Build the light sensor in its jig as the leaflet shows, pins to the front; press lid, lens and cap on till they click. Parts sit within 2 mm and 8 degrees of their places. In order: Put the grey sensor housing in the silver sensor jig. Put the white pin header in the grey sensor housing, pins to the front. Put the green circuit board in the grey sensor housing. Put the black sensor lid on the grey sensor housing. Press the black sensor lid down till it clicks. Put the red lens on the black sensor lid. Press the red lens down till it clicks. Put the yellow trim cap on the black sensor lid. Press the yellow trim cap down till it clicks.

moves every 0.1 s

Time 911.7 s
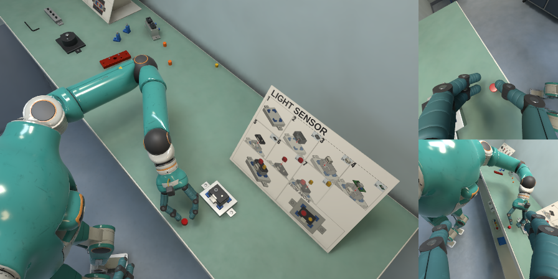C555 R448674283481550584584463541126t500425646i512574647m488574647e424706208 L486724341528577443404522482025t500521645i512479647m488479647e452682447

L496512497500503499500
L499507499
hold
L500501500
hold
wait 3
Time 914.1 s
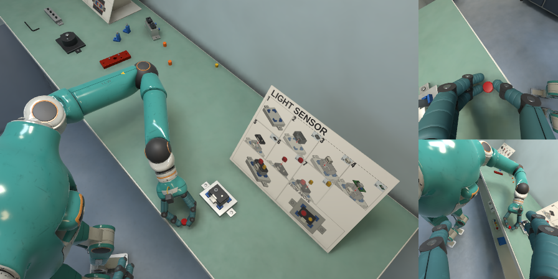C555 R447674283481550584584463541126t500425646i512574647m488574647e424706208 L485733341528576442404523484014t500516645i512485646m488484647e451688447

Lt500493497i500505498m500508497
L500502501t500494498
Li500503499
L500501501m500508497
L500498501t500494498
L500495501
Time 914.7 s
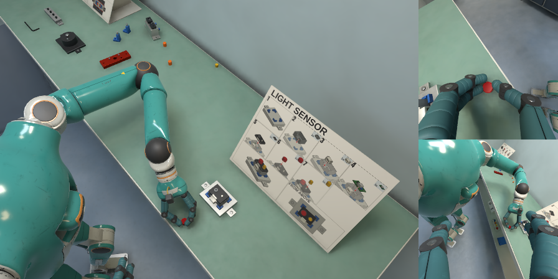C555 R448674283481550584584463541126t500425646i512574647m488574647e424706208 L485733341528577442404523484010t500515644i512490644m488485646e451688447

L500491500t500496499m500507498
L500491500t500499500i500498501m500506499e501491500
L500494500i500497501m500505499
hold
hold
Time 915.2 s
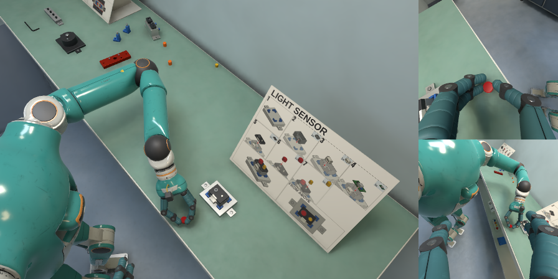C555 R448674283481550584584463541126t500425646i512574647m488574647e425706208 L485730341528577442404523484012t500516645i512488645m488485647e452685447

hold
L501492500500498500500
L503484502501494501500
L509476508501490501500
L516473515502486500500
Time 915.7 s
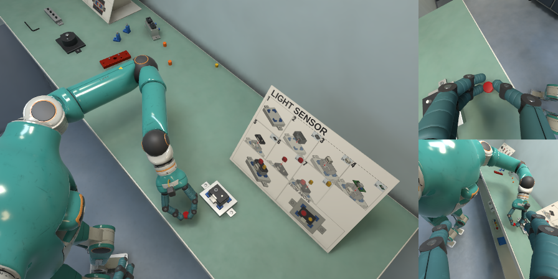C555 R448674283481550584584463541126t500425646i512574647m488574647e425706208 L488723344534577446406522474013t500516645i512488645m488485647e452682447

L525475522502484499500
L531482527501483499500
L533490529500482499500
L531497528500484499500
L526503524500486498500
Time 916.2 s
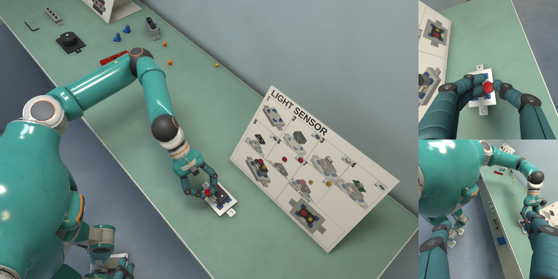C555 R448674283481550584584463541126t500425646i512574647m488574647e425706208 L504716358549577460419524447013t500516645i512488645m488485647e449677450

L520506518500489498500
L512508511500493499500e498500502
L507507505500495499500
L503504501
L500504500
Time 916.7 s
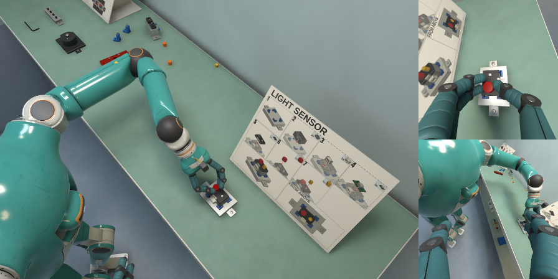C555 R448674283481550584584463541126t500425646i512574647m488574647e424706208 L509719362554576465425525439013t500516645i512488645m488485647e449678451

hold
hold
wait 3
L500501500499500500500
L501502501
L501503501
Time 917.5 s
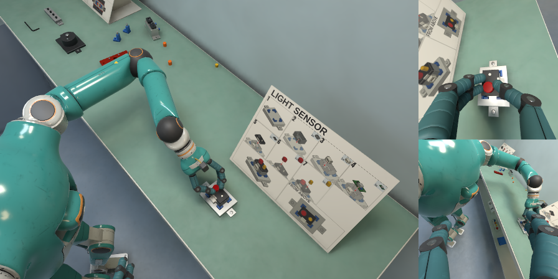C555 R448674283481550584584463541126t500425646i512574647m488574647e424706208 L509720362554576464425525439013t500516645i512488645m488485647e448678451

L500503500
L500504500
L500504500
L500503500
L500502500
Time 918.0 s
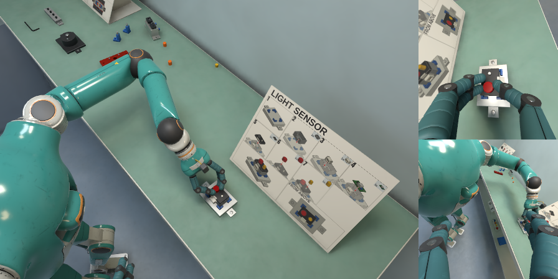C555 R448674283481550584584463541126t500425646i512574647m488574647e424706208 L509722362554576465425525438013t500516645i512488645m488485647e448679451

hold
L500501500
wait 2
Lm500503499
Lt500499500m500501500
L500499500t500501500i500499500m500499500
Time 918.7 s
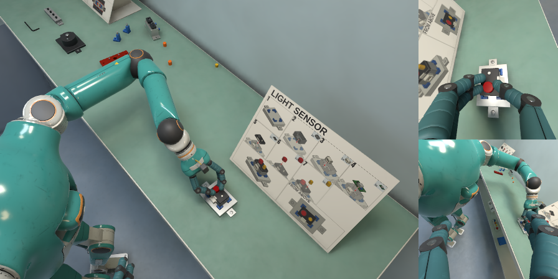C555 R448674283481550584584463541126t500425646i512574647m488574647e424706208 L509722362554576465425525438013t500516645i512488645m488484647e448679451

Lt500502500i500497500m500498500
Lt500504500i500496500m500497500
Lt500504500i500496500m500496500
Li500496501
Li500496501
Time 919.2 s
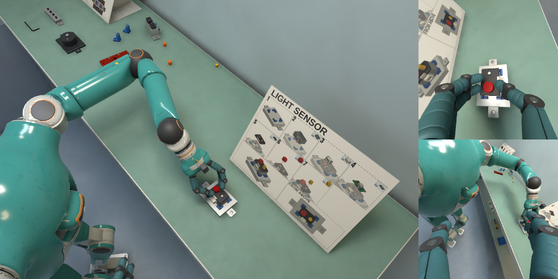C555 R448674283481550584584463541126t500425646i512574647m488574647e424706208 L509722362554576464425525438022t500521645i512483646m488480647e448679451

Lm500499499
L500498500
L500496500
L500489500i500499500
L501485501
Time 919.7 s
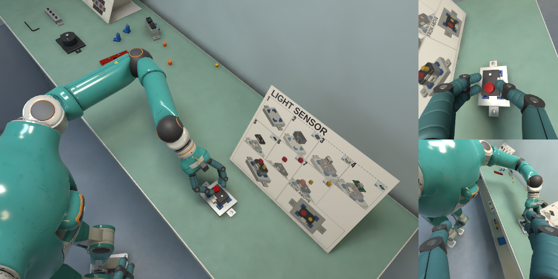C555 R448674283481550584584463541126t500425646i512574647m488574647e424706208 L509718362555576464425525439024t500521645i512480646m488479646e448678451

L504488508
L507495513
L506500512
L503504506
L501507502
